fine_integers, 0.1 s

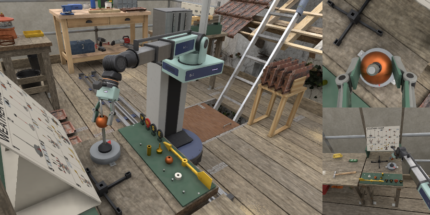R 384 -737 932, 38 -45 -81, -76 -65 0, 50. Base. Camera 1090 -981 1424, -69 51 -51, 57 82 5
38384,-73676,93152,25100,-11588,8178,4992,0,0,0

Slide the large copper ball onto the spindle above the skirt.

38381,-73672,89184,25110,-11593,8148,4176,2,0,0
